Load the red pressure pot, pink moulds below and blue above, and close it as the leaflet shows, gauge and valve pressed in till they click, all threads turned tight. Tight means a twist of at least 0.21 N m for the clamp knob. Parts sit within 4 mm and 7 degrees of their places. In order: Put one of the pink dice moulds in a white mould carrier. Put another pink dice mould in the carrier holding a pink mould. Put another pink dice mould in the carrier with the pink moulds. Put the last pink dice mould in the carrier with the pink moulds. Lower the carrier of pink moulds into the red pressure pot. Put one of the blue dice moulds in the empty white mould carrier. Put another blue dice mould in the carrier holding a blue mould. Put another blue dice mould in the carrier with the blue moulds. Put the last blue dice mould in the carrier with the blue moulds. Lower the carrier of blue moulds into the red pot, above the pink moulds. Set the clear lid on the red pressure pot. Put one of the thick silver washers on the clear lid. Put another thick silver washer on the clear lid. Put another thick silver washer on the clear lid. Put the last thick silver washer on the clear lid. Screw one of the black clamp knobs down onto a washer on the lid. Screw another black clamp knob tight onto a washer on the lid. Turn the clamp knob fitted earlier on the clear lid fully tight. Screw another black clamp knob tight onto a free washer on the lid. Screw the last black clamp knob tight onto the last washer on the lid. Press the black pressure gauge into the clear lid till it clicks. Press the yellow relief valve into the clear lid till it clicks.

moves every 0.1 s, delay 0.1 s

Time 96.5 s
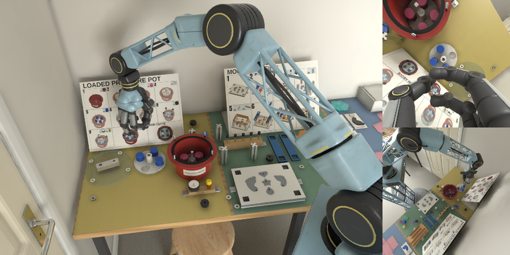C539 R442698494501600490429494430044t500465676i530480643m500533678r470480643e525573438

R566501487500545500500
R569505487500547500500
R570505487499547500500
R569506486499547500500
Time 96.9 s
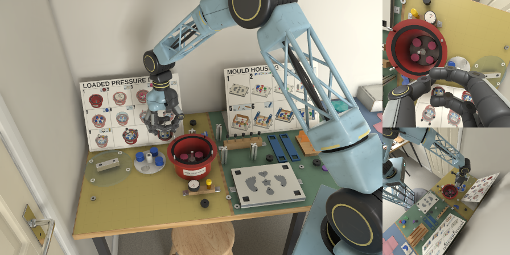C539 R465698489495600491402494480044t500465676i530480643m500533678r470480643e535559431

R568506486499546499500
R567505486499546499500
R567505487500546499500
R568506486500547499500
